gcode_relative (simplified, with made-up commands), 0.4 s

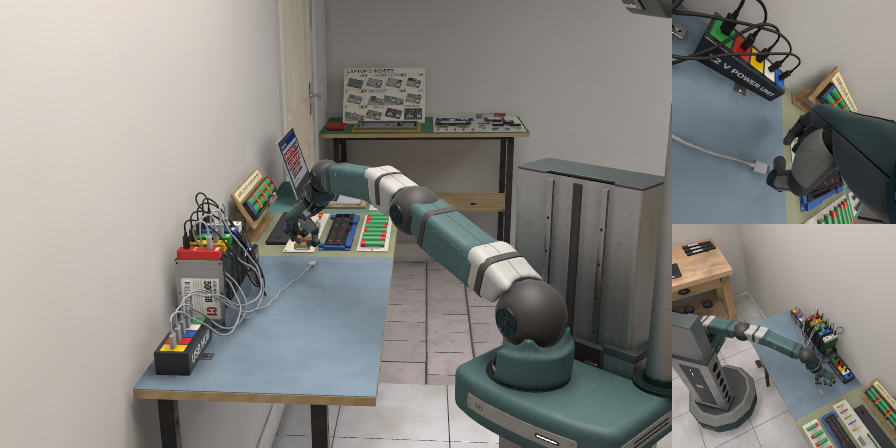R -96 -787 55, -25 -3 -97, 13 -99 0, 12, tips 17 28 106, 17 66 108, 6 43 74. Base. Camera 1084 701 681, -63 -72 -29, -75 66 -2

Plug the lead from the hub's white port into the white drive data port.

G91 G1 X0.9 Y16.5 Z-31.1 A0.0 B0.0 C0.0 S11.9
